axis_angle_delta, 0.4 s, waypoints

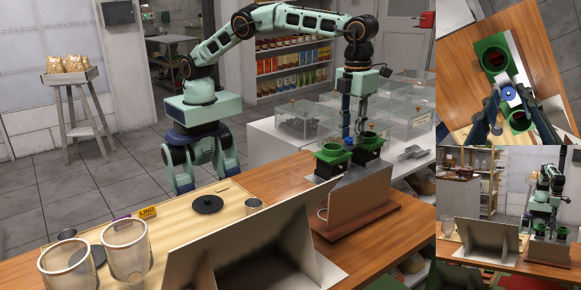R 686 131 263, 0 0 -100, 99 -14 0, 38. Base. Camera 1256 -618 647, -80 45 -41, 52 85 -8

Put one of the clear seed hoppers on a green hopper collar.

position: -0.4 -2.1 2.8; rotation: 0.14 0.00 -0.99 0.2; gripper: 7.7
base: 0.0 0.0 0.0
